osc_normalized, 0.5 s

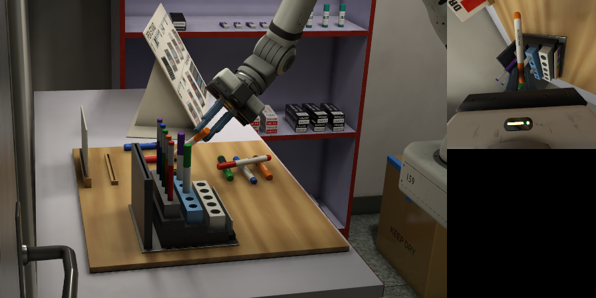R 539 -199 157, 72 37 -58, -69 28 -67, 13. Base. Camera 865 1089 630, -26 -90 -36, -97 26 4

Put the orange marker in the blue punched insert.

[-0.029, 0.370, 0.136, 0.400, -0.019, -0.396, 1.00, 0.000, 0.000, 0.000]
